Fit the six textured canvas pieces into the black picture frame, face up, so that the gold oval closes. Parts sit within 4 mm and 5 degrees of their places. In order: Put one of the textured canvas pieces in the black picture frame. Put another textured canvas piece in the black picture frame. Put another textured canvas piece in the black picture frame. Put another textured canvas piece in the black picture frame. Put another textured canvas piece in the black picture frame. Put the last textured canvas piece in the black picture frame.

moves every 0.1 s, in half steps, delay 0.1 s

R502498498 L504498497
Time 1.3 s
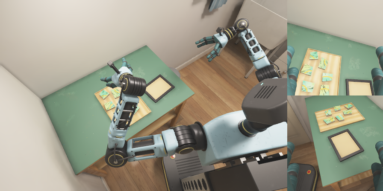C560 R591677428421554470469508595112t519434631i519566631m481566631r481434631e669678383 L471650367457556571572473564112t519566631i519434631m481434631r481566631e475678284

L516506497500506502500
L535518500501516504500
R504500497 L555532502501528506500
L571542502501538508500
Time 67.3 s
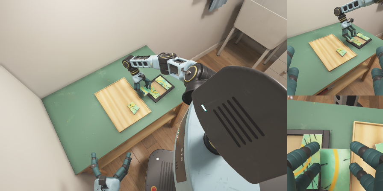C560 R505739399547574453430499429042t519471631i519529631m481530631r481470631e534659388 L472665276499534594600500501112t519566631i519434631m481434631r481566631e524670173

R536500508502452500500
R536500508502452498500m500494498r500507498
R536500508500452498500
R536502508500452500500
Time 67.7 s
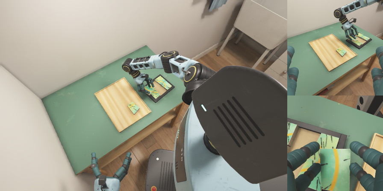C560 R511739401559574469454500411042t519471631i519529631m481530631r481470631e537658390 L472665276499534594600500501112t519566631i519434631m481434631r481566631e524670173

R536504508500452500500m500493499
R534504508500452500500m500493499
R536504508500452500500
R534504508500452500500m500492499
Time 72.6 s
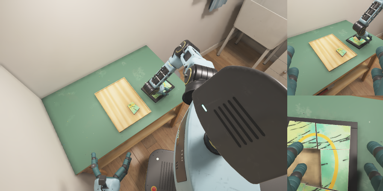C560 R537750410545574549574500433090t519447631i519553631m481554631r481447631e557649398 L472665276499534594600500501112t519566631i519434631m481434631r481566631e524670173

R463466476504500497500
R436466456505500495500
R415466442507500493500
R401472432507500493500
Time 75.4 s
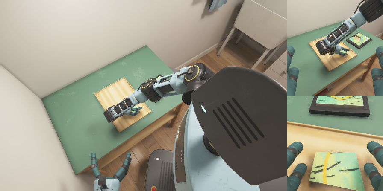C560 R484752375554560559574500433090t519447631i519553631m481554631r481447631e514671357 L472665276499534594600500501112t519566631i519434631m481434631r481566631e524670173

hold
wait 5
Rt500509500i500495500m500494500r500505500
hold
Rt500504500i500495500m500494500r500505500
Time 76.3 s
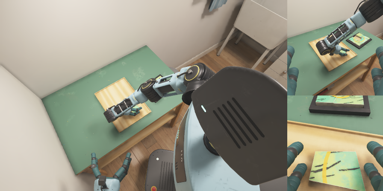C560 R484752375553561559574500433088t519448631i519553631m481553631r481447631e514671356 L472665276499534594600500501112t519566631i519434631m481434631r481566631e524670173

Rt500503500i500495500m500494500r500505500
Ri500495500r500505500
Rm500495501
Rt500506499i500490500m500490500r500509500
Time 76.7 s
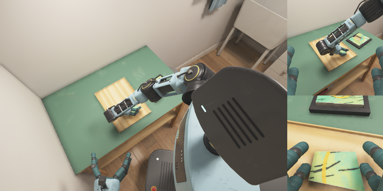C560 R484752375553561559574500433075t519455631i519546631m481546631r481453631e514671356 L472665276499534594600500501112t519566631i519434631m481434631r481566631e524670173

Rt500507499i500490500m500489500r500510500
R502494502t500499500i500501500m500499500r500502500
R502484502
R504472501r500502500
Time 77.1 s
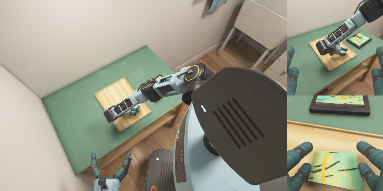C560 R484752375553561559574500433062t519460631i519539631m481544631r481454631e514671357 L472665276499534594600500501112t519566631i519434631m481434631r481566631e524670173

R504462499m500499500r500503500
R510458508i500501500
R523458524500500498500
R543462547m500498500r500503500
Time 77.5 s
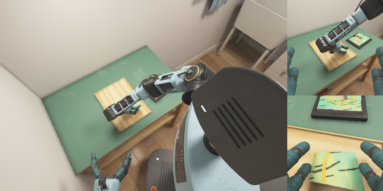C560 R485747375553561559574500433072t519456631i519544631m481545631r481455631e516670363 L472665276499534594600500501112t519566631i519434631m481434631r481566631e524670173

R561464571497502496500m500497500r500504500
R576470584497502496500
R581474591497502494500
R583484593497502494500m500496500
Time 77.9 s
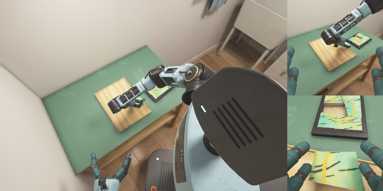C560 R494740386554561558574499433072t519456631i519544631m481546631r481455631e526667376 L472665276499534594600500500112t519566631i519434631m481434631r481566631e524670173

R581492593497502494500
R581502593r500504501
R581510591497500496500m500496500
R581520589497500496500
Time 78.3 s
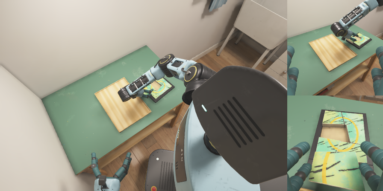C560 R508739403556561556573495432072t519456631i519544631m481545631r481455631e537661388 L472665276499534594600500501112t519566631i519434631m481434631r481566631e524670173

R576526584497500496500m500495500r500505500
R565528572497500496500
R548528555
R532522533r500505500
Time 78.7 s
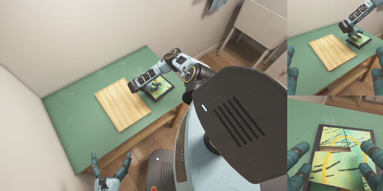C560 R521743418558560555573492432072t519456631i519544631m481545631r481455631e544657392 L472665276499534594600500501112t519566631i519434631m481434631r481566631e524670173

R517510517m500495500
R507502505
Rm500494501
Rr500506500
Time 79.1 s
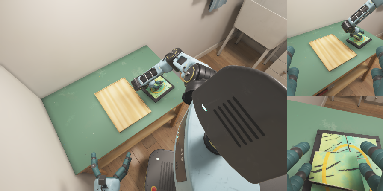C560 R525746423558560555573492432072t519456631i519544631m481545631r481455631e545657392 L472665276499534594600500501112t519566631i519434631m481434631r481566631e524670173

hold
Rm500494500
hold
R501498496m500493500
hold
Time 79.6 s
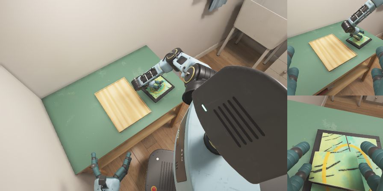C560 R525746422558560555573492432072t519456631i519544631m481545631r481455631e545657392 L472665276499534594600500501112t519566631i519434631m481434631r481566631e524670173

hold
hold
R500502498500502498500r500507500
R499506496501502496500
R499510496
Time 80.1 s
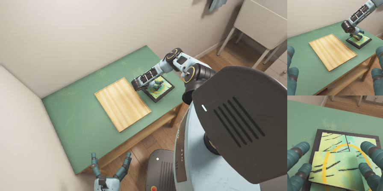C560 R525746422558560555573492432072t519456631i519544631m481545631r481455631e545657392 L472665276499534594600500501112t519566631i519434631m481434631r481566631e524670173

R502514498502500498500m500492499
R502514498r500507499
R502514498
R502510498
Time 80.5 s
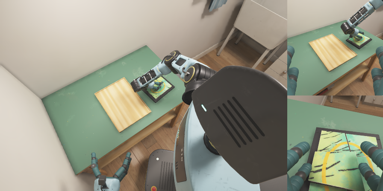C560 R524749422560558555572490432072t519456631i519544631m481544631r481455631e543660390 L472665276499534594600500501112t519566631i519434631m481434631r481566631e524670173

R500508500
R500506498r500508500
hold
R502502500m500492501r500508501
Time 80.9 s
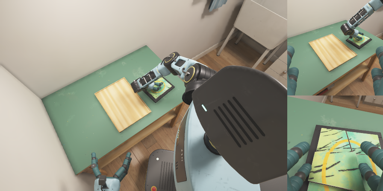C560 R524750422560559555572491432072t519456631i519544631m481544630r481455630e543661389 L472665276499534594600500501112t519566631i519434631m481434631r481566631e524670173

R502500500
hold
hold
Rt500489500i500511500m500503501r500497501
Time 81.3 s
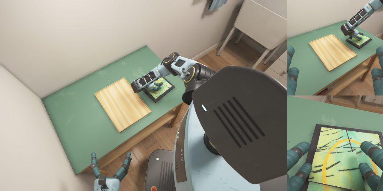C560 R524751422559559555572491432072t519456631i519544631m481545631r481456631e543661389 L472665276499534594600500501112t519566631i519434631m481434631r481566631e524670173

Rm500505501r500495501
Ri500509500m500506501r500493501
Rm500506500r500493500
Rm500505499r500494499
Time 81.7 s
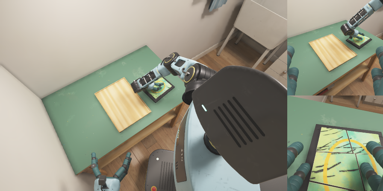C560 R524751422559559555572491432091t519446631i519553631m481549632r481451632e543661389 L472665276499534594600500501112t519566631i519434631m481434631r481566631e524670173

hold
R502494498
R502488498
R502478500m500501500
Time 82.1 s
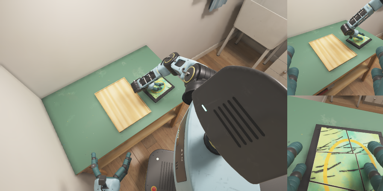C560 R524751422559559555572491432093t519445631i519554631m481554631r481446631e543661389 L472665276499534594600500501112t519566631i519434631m481434631r481566631e524670173

R502472500
R507450495502500502500
R515418483505500505500
R524388475510500508500
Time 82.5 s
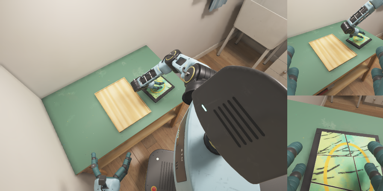C560 R524746422559559555573491432093t519445631i519554631m481555631r481445631e545658392 L472665276499534594600500501112t519566631i519434631m481434631r481566631e524670173

R529374470512500510500
R526394475510502508500
R518436485
hold
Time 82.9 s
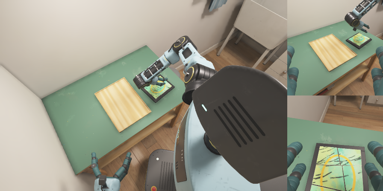C560 R528726418555559559573500432093t519445631i519554631m481555631r481445631e554643400 L472665276499534594600500500112t519566631i519434631m481434631r481566631e524670173

hold
R502498500
hold
hold
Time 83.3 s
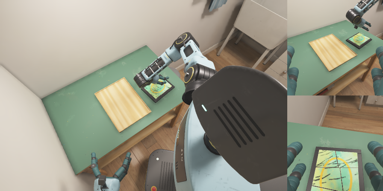C560 R529723417555559559573500431093t519445631i519554631m481555631r481445631e554641401 L472665276499534594600500501112t519566631i519434631m481434631r481566631e524670173

hold
hold
hold
hold
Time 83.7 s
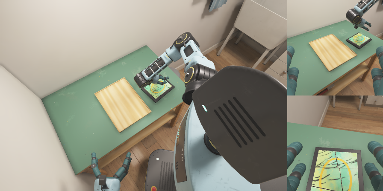C560 R529723417556559559573500431093t519445631i519554631m481555631r481445631e554641401 L472665276499534594600500501112t519566631i519434631m481434631r481566631e524670173

hold
hold
hold
hold
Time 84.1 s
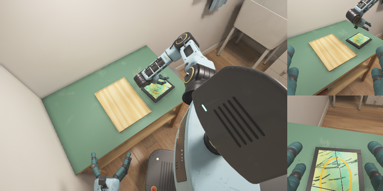C560 R529723417556559559573500431093t519445631i519554631m481555631r481445631e554641401 L472665276499534594600500501112t519566631i519434631m481434631r481566631e524670173

hold
hold
hold
hold
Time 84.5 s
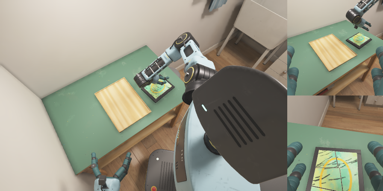C560 R529723417556559559573500431093t519445631i519554631m481555631r481445631e554641401 L472665276499534594600500501112t519566631i519434631m481434631r481566631e524670173

done
